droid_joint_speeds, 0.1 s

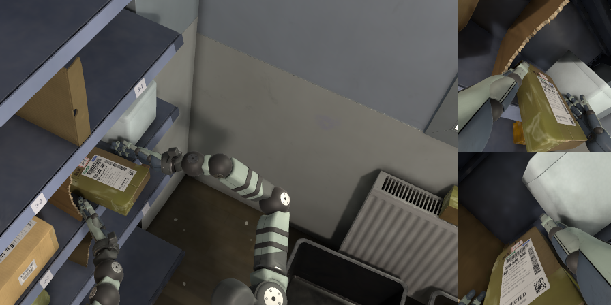R joints 115 72 105 97 45 -4 15, 579 -296 364, 49 87 -8, 86 -50 -15, 25, tips 47 87 62, 23 120 81, 4 129 86, -15 121 82. L joints 125 15 84 92 23 16 45, 532 -180 366, 6 -100 -2, -98 -6 17, 25, tips 47 -87 62, 23 -121 81, 4 -128 86, -15 -122 82. Torso joints 503. Camera 2 474 1715, 20 -57 -80, -88 -46 10

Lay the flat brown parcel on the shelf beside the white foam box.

[0.21, 0.37, 0.09, 0.50, 0.29, 0.02, 0.35, 0.69, 0.000, 0.000, 0.000, 0.000, 0.000, 0.000, 0.000, 0.000, 0.000, 0.000, 0.000, 0.000, 0.12, 0.19, 0.08, 0.44, 0.14, 0.09, 0.21, 0.69, 0.000, 0.000, 0.000, 0.000, 0.000, 0.000, 0.000, 0.000, 0.000, 0.000, 0.000, 0.000, 0.000]
